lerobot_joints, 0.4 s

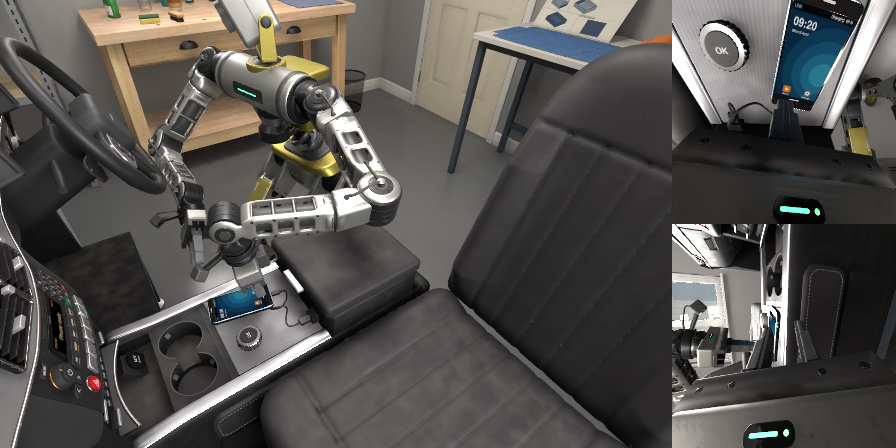R joints 40 17 -77 100 8 -27 -73, 429 151 91, 48 81 -33, 14 -44 -89, 30. L joints 62 63 -67 103 -100 101 11, 393 338 110, -16 8 -98, -44 -90 0, 0. Torso joints 228. Base. Camera 685 804 751, -58 -50 -65, -66 75 2
{"right_j1.pos": 40.2, "right_j2.pos": 17.5, "right_j3.pos": -76.7, "right_j4.pos": 99.6, "right_j5.pos": 8.2, "right_j6.pos": -27.0, "right_j7.pos": -73.1, "right_grip.pos": 27, "left_j1.pos": 61.8, "left_j2.pos": 63.5, "left_j3.pos": -66.5, "left_j4.pos": 103.3, "left_j5.pos": -100.2, "left_j6.pos": 100.9, "left_j7.pos": 11.1, "left_grip.pos": 0, "t1.pos": 227.6, "forward.pos": 0.0, "left.pos": 0.0, "turn_left.pos": 0.0}

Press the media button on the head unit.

{"right_j1.pos": 40.2, "right_j2.pos": 17.5, "right_j3.pos": -76.7, "right_j4.pos": 99.6, "right_j5.pos": 8.2, "right_j6.pos": -27.0, "right_j7.pos": -73.1, "right_grip.pos": 27, "left_j1.pos": 59.3, "left_j2.pos": 63.0, "left_j3.pos": -67.5, "left_j4.pos": 102.2, "left_j5.pos": -102.1, "left_j6.pos": 97.4, "left_j7.pos": 10.5, "left_grip.pos": 0, "t1.pos": 227.6, "forward.pos": -0.1, "left.pos": 0.0, "turn_left.pos": 0.0}
